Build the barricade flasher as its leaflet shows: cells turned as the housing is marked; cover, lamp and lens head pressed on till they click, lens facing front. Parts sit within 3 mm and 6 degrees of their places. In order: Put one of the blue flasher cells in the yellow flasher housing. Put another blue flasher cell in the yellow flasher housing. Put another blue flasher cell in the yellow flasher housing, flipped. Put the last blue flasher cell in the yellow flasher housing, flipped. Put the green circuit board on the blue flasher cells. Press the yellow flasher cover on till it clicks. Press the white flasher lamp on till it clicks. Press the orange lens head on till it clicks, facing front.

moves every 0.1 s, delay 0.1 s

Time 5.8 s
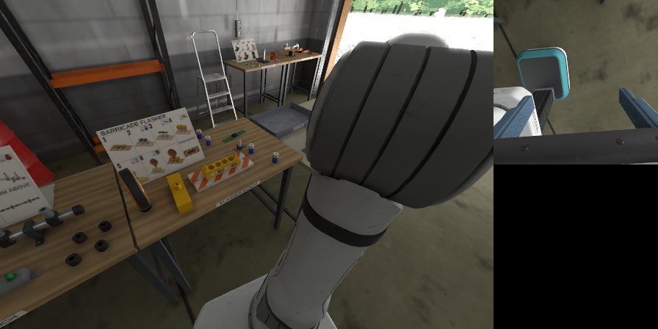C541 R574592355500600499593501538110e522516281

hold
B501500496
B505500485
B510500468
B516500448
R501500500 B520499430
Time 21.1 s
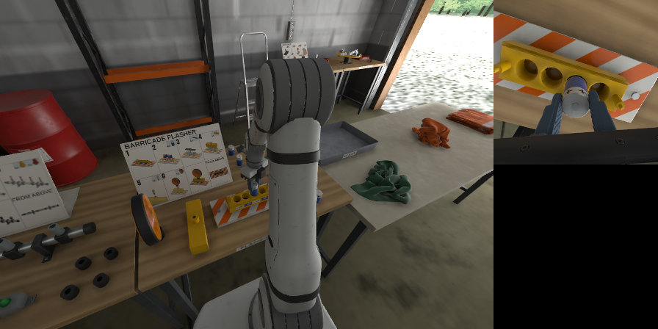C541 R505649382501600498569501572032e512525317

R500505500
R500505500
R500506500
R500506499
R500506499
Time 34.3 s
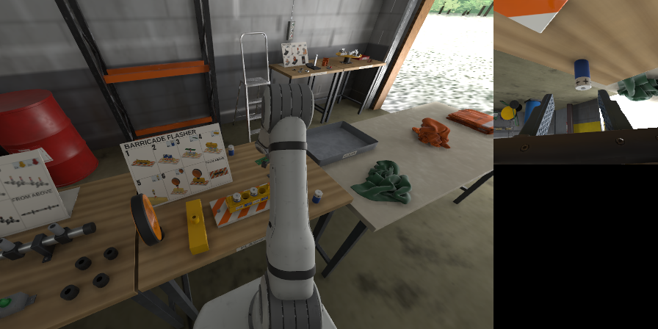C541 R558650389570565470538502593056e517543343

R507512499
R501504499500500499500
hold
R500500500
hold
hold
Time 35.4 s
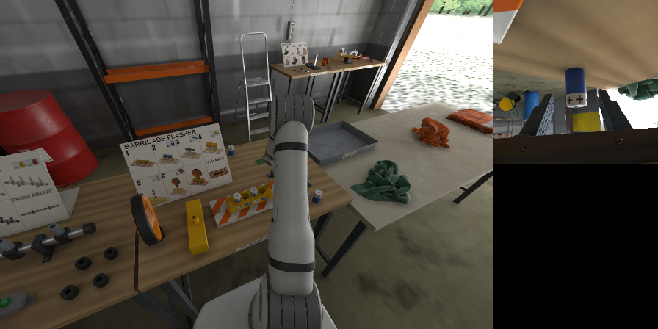C541 R569662386573561469538502593056e522550350

R519516492
R517515493
R515513494
R510507496
hold
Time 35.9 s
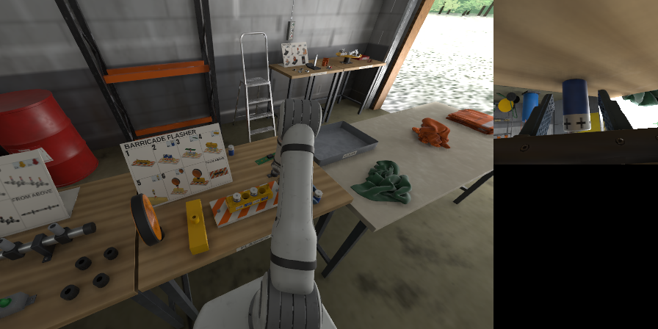C541 R578670383573561469537502593056e528554353

hold
R500500500500500500460
R500500500500500500460
R500500500500500500460
R500500500500500500460
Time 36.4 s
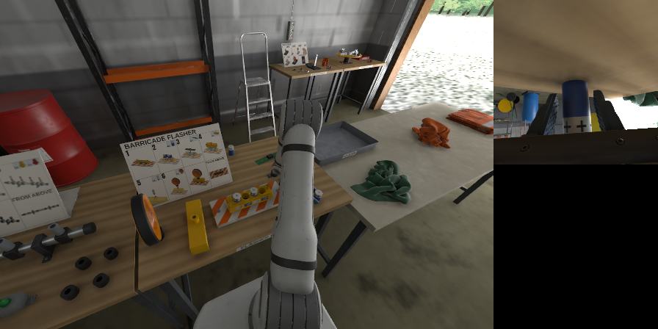C541 R579670383573561469537502593040e528554353

R500500500500500500464
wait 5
R500501500
hold
hold
R499488501501501504500
R497475502503502509500
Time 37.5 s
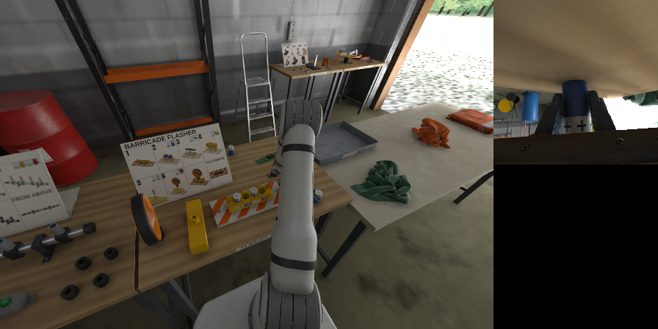C541 R579669383573561469538502593032e528554353

R494465503508505518500
R491464504512508527500
R489465507516509532500
R487469508518509534500
R484478510519509534500
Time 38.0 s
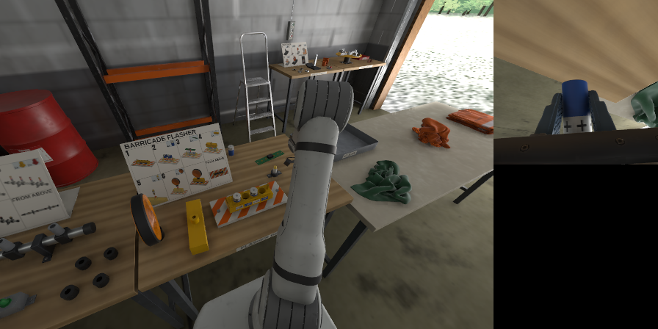C541 R574654385540589477547502588032e532538336

R483488513520510533500
R485506512521510533500
R488521509522509532500
R493531506523509531500
R495533504523509529500
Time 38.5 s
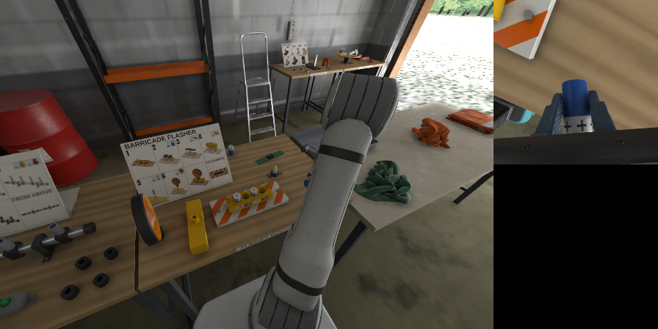C541 R567655390484598510560502580032e542533325

R497533503522509525500
R499532502519508520500
R500527502513505513500
R500521501507503507500
R499512500
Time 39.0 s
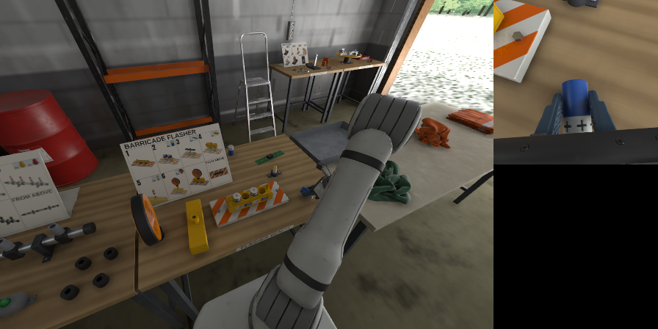C541 R565671392456579542569501572032e561544329

hold
hold
hold
R500500500500500500510
R500500500500500500509
hold
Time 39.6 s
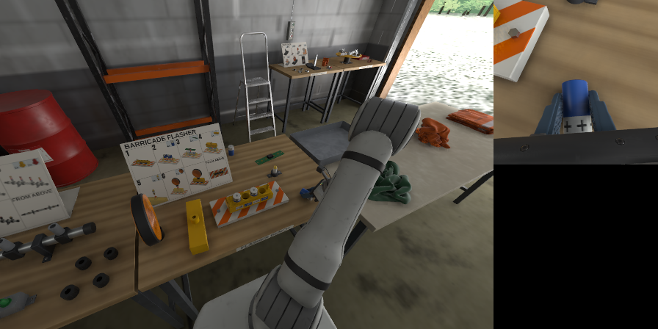C541 R565672392456579542570501572032e562545330

hold
R500500500499500500500
R499500500494500494500
R499499500487499487500
R498498500481499481500
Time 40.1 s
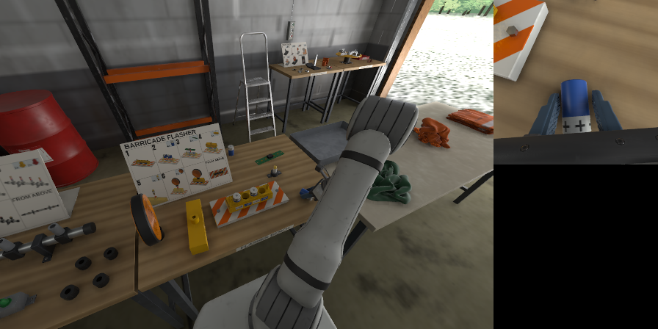C541 R565672391459583538570501572041e560545330

R499499501479500478500
R500499501478500477500
R500499501478500477500
R501499501478500476500
R501500500476500475500
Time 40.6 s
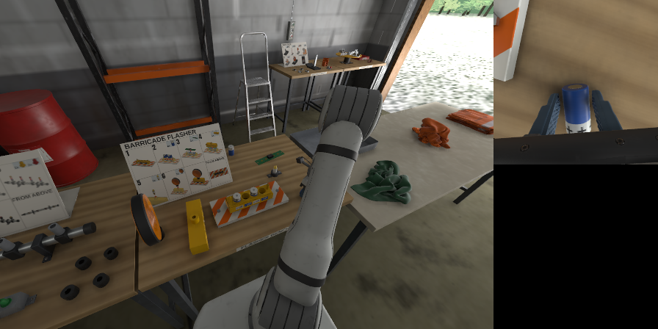C541 R565671392494600503569502572041e546541335

R501499500473500472500
R501498501470500469500
R500497502469500467500
R499497502471500469500
R498498501476500475500
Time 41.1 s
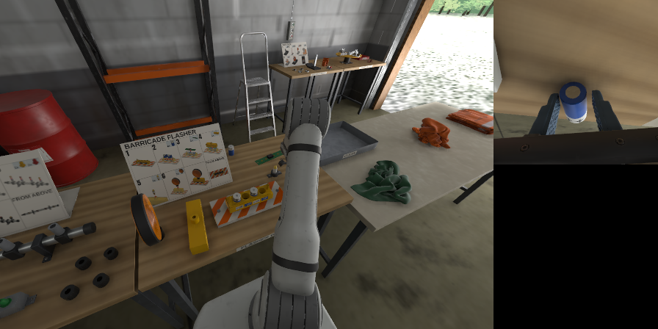C541 R566670392541581458570501572041e532553351

R498499500482500482500
hold
R500500499496500497500
hold
hold
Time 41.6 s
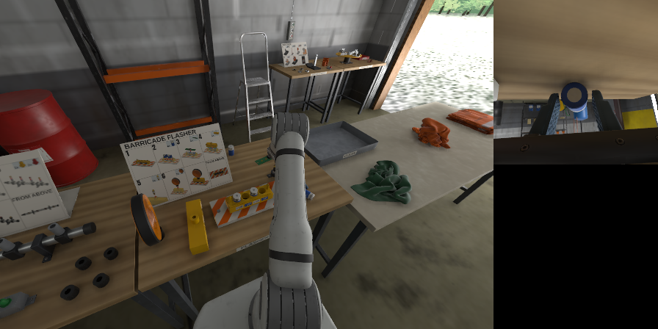C541 R565669393556561444570501572041e526567362

R501503498
R502505497500499500460
R502504497
hold
hold
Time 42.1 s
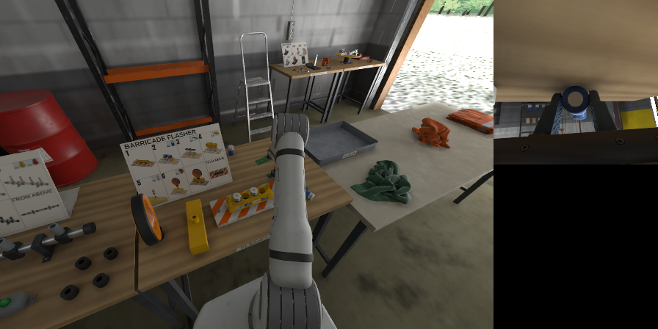C541 R566671392557560444569502572032e526567362

hold
hold
R500486500501499501500
R499470500503498504500
R496452500507495509500
R492443499511492513500
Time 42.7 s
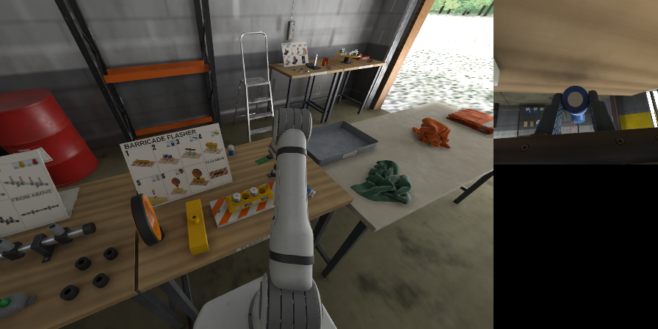C541 R565664392556564447568502574032e526562359

R486438499514489518500
R480438498516487522500
R473440497516485526500
R466442496516484529500
R457448495515483532500
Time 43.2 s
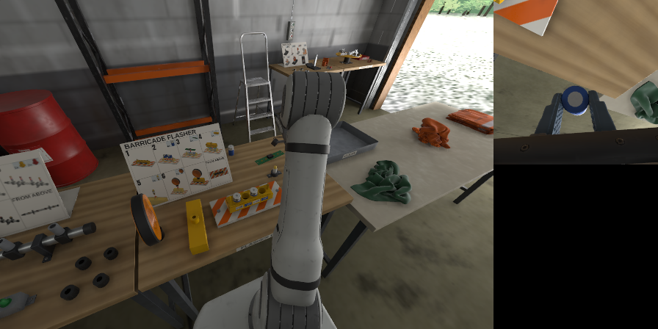C541 R554631391531593481546503589032e524529323

R450455494514483534500
R441468493512483535500
R436483493510483535500
R438508493508484534500
R446531493506485533500
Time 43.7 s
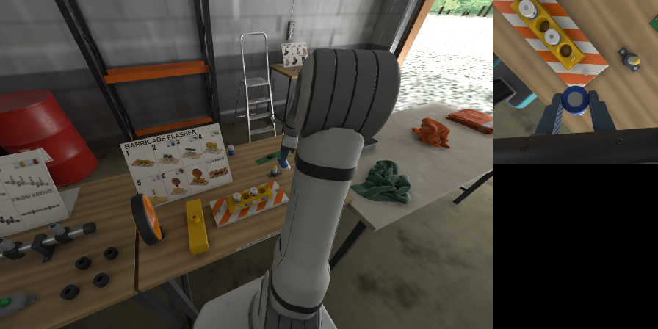C541 R528618388481598502520502598032e523521305

R461550495503486530500
R474557497502488526500
R486553498501492519500
R494542498500495513500
R498524498
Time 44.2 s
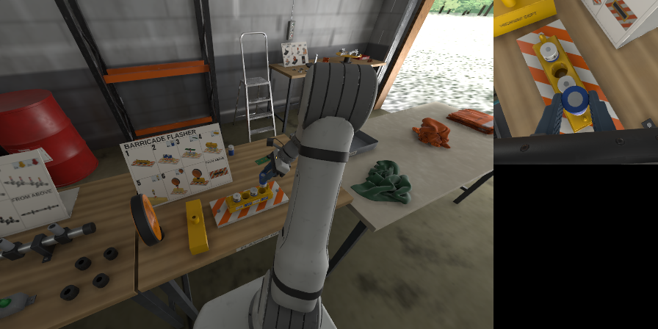C541 R513641386441581499500501600032e529528320

hold
hold
hold
hold
R500501500
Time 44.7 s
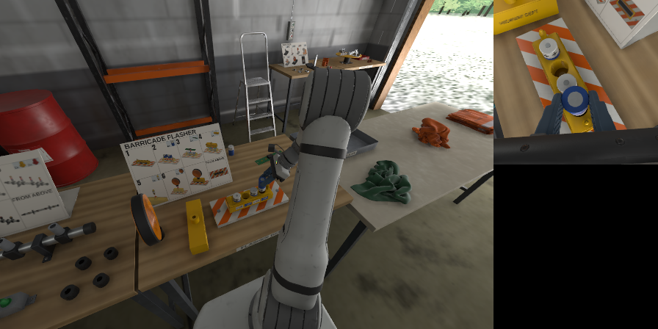C541 R512645386438579498499501600032e531531325

R500503500
R501506500
R501506500
R501506500
R500505500
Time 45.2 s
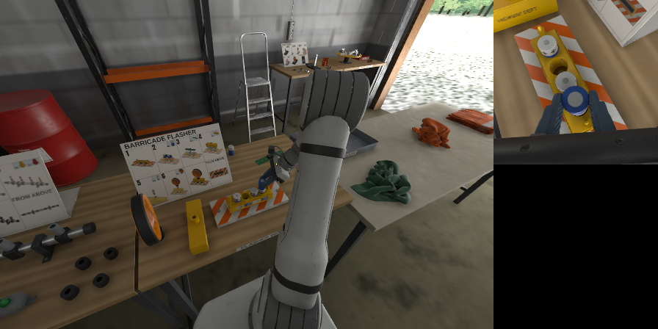C541 R513648386438579498498501600032e532532327

R500506500
R500505500
R500505500
R500505500
R500506499
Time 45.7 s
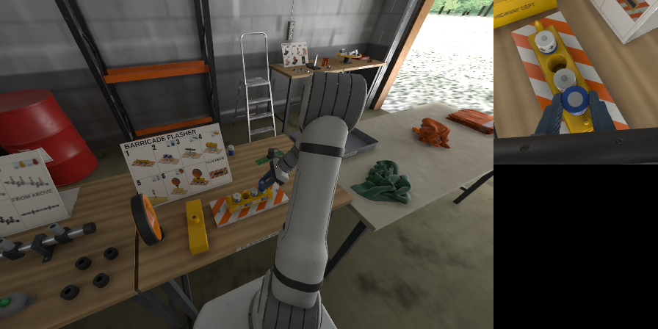C541 R513650386438579498499501600032e532533329

R500506499
R500506500
R500505500
R500505500
R500506500
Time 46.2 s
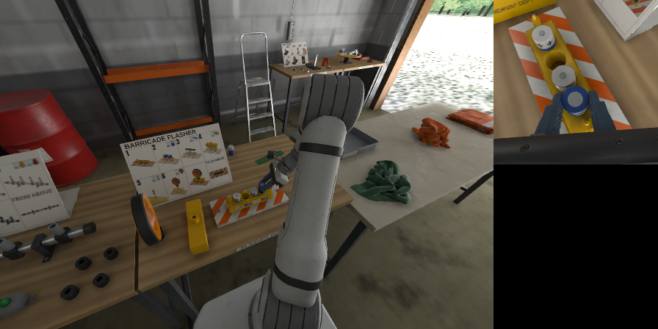C541 R513653386438579498499501600032e533534330

R500506500
R500506500
R500505499
R500505499
R500504500
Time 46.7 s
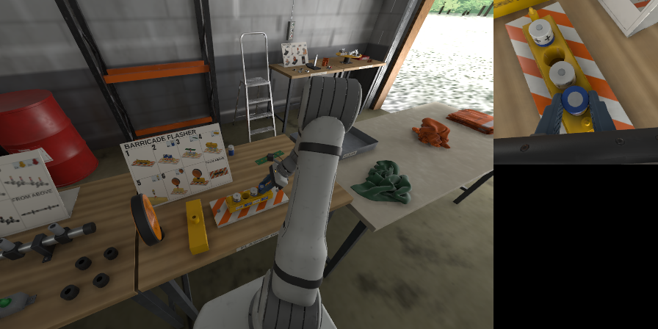C541 R513656386439579498499501600032e533536333

hold
R500502500
hold
hold
R500500500
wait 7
R500500500500500500513
hold
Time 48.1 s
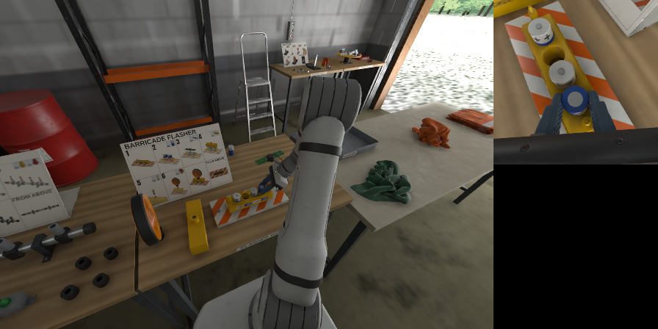C541 R513657386438579498499501600032e534536333

hold
hold
R500497500
R500487500
R498476504500501500504
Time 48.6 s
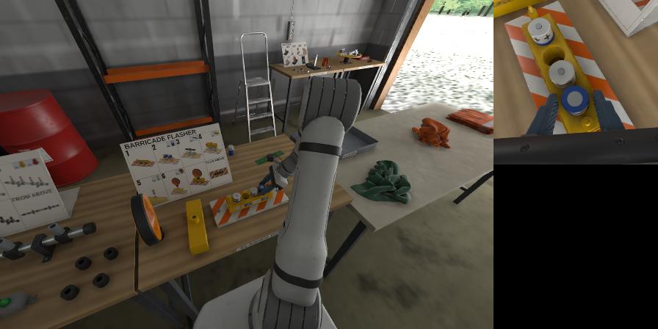C541 R513657386438579498499501600045e534536333

R493471519500505501500
R487474536500509502508
R481483552500513502500
R478491558501516502503
R477498561501519503500
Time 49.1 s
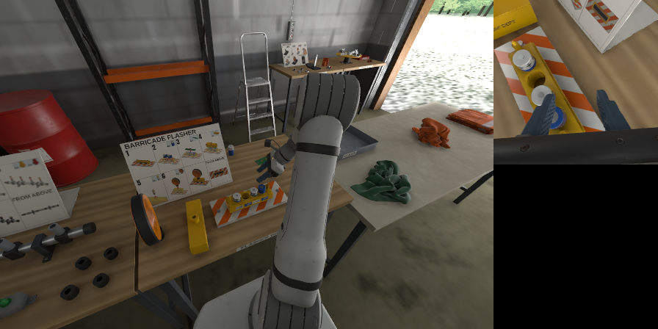C541 R507645402437578507512501599056e529535333

R478502562501521503500
R477506562501522503500
R477508562502523502500
R477510561502522502500
R477511560502521502500
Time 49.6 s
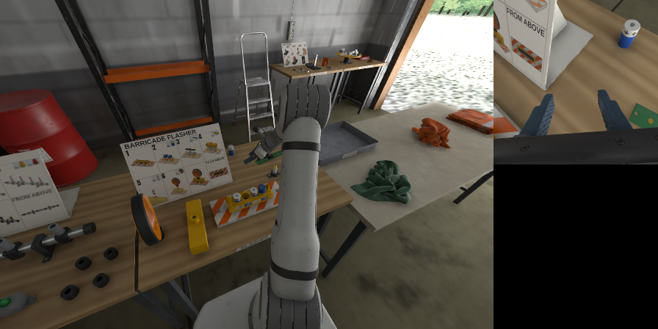C541 R497647430440575528543501590056e524543342

R477512559502519502500
R478514554502516502500
R482514544502511501500
R486513531502507501500
R492507516501504500500
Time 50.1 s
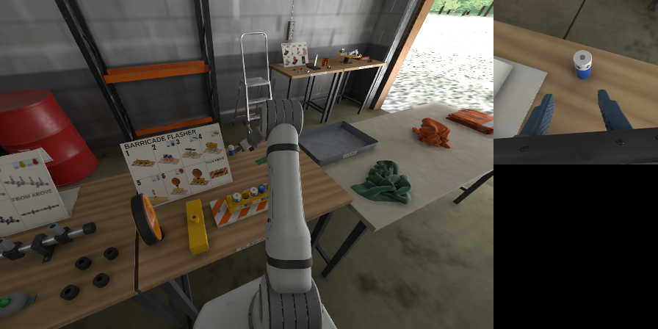C541 R486653457449573545567501574056e517556355

R498503505
hold
hold
R499502501
R494509507
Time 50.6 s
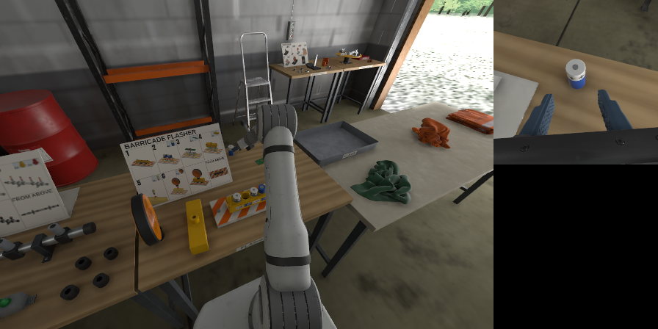C541 R484655461451573548570500572056e515559357

R488517513
R484523517
R484523516
R486520514
R487518513
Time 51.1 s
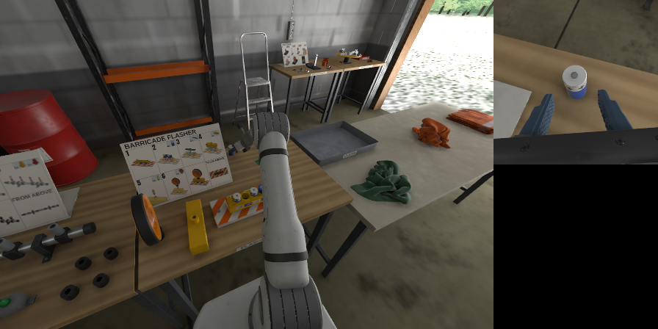C541 R479663467451573547569500572056e512568363

R488517512
R490515510
R494509506
hold
hold
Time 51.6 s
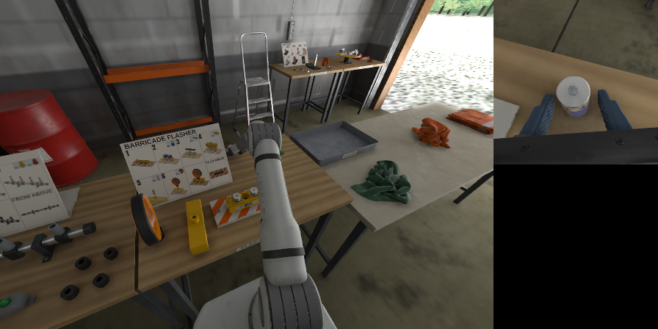C541 R473671473451573547570500572056e509578367

R500500500501500500460
R500500500500500500460
R500500499500500500460
R500499499500500500460
R500500500500500500460
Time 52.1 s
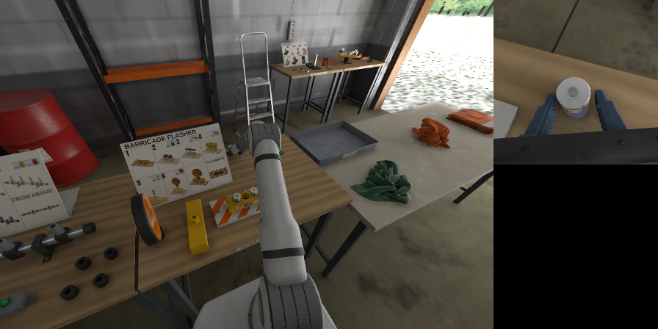C541 R473671473451573548570500572043e509578367

R500500500500500500465
hold
hold
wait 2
R502486498499499499500
R506471494497499497500
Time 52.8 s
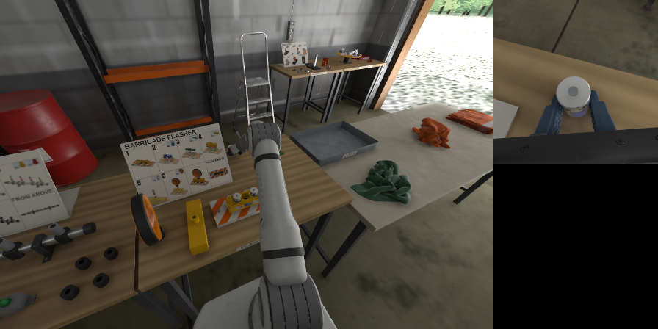C541 R473671473451573548570500572032e509578367

R519458484494498493500
R533458471491496489500
R544464462487495486500
R550472457485495483500
R552480455483494480500
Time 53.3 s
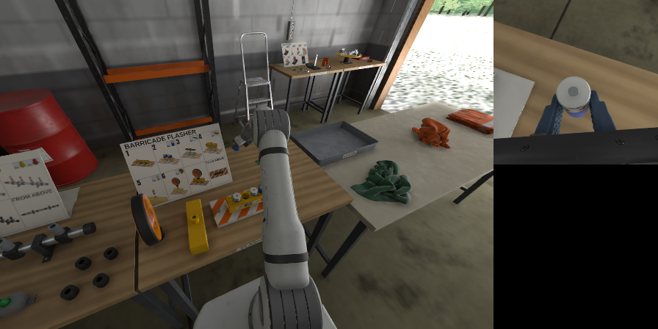C541 R484655463459584536566500575032e513562359

R554484454482493478500
R554488453482493477500
R555491452482493475500
R556495451482493474500
R556498452482492473500
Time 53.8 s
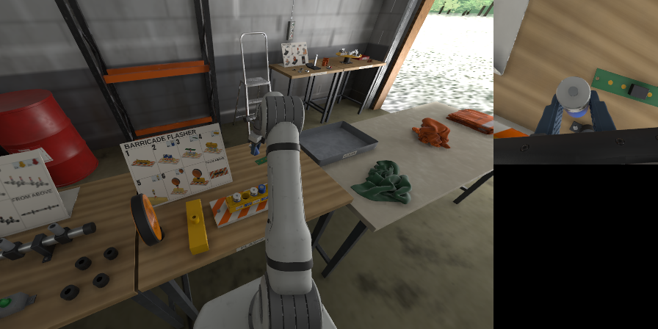C541 R511647439491599506557500582032e517551351

R555501452483492473500
R554504453484493474500
R554509453486493474500
R554515454487493475500
R550524456489494477500
